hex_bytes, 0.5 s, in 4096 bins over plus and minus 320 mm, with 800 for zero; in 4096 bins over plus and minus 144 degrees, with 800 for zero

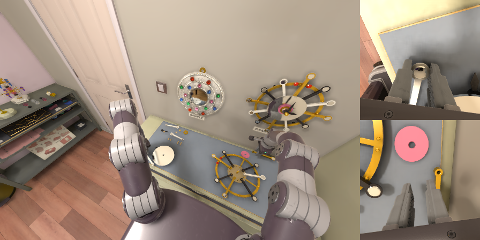R 528 731 419, 8 99 12, 29 -13 95, 22. L -249 778 440, 0 100 0, 77 0 64, 26. Base. Camera 1610, 0 71 71, 100 0 0

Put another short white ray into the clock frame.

7C28BF8137E47F7864C5374D8796E68028007DAFFF800800800
